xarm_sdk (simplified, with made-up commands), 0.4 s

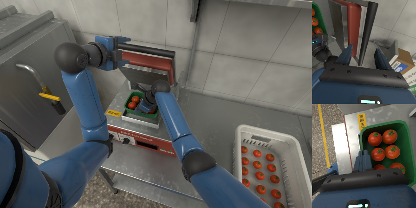R 570 261 252, 2 53 -85, 100 0 3, 3. L 579 282 578, 90 -18 -40, 41 -1 91, 65. Camera 105 23 903, 62 19 -76, 29 -96 0
right.set_servo_cartesian([569.7, 260.7, 252.3, 178.2, -32.1, 90.7])
right.set_gripper_position(26)
left.set_servo_cartesian([578.8, 282.1, 577.7, 113.8, 3.9, 80.4])
left.set_gripper_position(592)

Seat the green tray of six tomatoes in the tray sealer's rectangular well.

right.set_servo_cartesian([570.2, 259.0, 250.9, 177.8, -32.1, 90.9])
right.set_gripper_position(3)
left.set_servo_cartesian([578.3, 281.7, 578.1, 113.8, 3.9, 80.4])
